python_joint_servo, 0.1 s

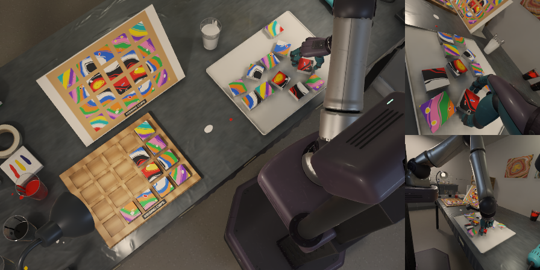R joints 34 60 -18 99 -105 -56 29, 419 -238 24, 0 0 -100, 71 70 0, 58, tips 15 10 125, 24 84 126, 7 83 125, -10 40 66, -21 39 59. Torso joints 709. Base. Camera -64 463 1448, 29 -17 -94, -51 -86 0
arm.servo_j([0.596, 1.039, -0.323, 1.724, -1.841, -0.971, 0.505])
arm.gripper.move(0.058)
arm.move_thumb(0.015, 0.010, 0.125)
arm.move_index(0.024, 0.084, 0.126)
arm.move_middle(0.007, 0.083, 0.125)
arm.move_ring(-0.010, 0.040, 0.066)
arm.move_little(-0.021, 0.039, 0.059)
torso.move(0.709)
base.move(0.000, 0.000, 0.000)

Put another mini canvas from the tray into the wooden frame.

arm.servo_j([0.596, 1.039, -0.322, 1.724, -1.841, -0.971, 0.504])
arm.gripper.move(0.053)
arm.move_thumb(0.015, 0.015, 0.125)
arm.move_index(0.024, 0.079, 0.126)
arm.move_middle(0.007, 0.078, 0.125)
